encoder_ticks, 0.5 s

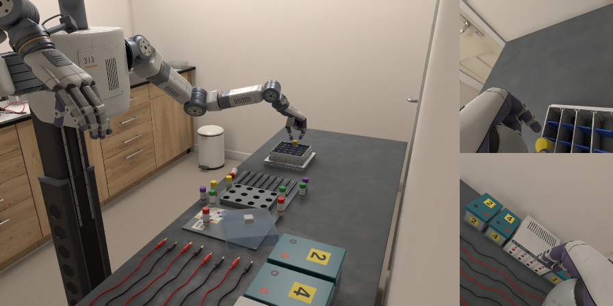R joints 102 87 -71 123 -95 85 -144, 444 -375 423, 0 0 -100, 100 0 0, 96, tips 15 -12 123, 21 106 124, 4 106 125, -13 107 122, -28 104 102. L joints 18 43 5 79 22 -70 30, 563 588 99, 1 -1 -100, -77 -64 0, 13, tips 15 -28 124, 15 -67 125, 7 -45 63, -10 -43 56, -22 -42 51. Torso joints 824. Base. Camera 985 -833 632, -42 82 -38, 89 45 -1
3204,3032,1235,3446,968,3016,414,96,15,-12,123,21,106,124,4,106,125,-13,107,122,-28,104,102,2255,2542,2101,2946,2303,1251,2386,13,15,-28,124,15,-67,125,7,-45,63,-10,-43,56,-22,-42,51,824,0,0,2048

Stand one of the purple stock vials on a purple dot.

3204,3033,1235,3447,968,3017,414,96,15,-12,123,21,106,124,4,106,125,-13,107,122,-28,104,102,2353,2435,1988,3001,2180,1138,2490,18,15,-24,124,15,-70,125,7,-43,73,-10,-41,63,-21,-38,58,824,0,0,2048
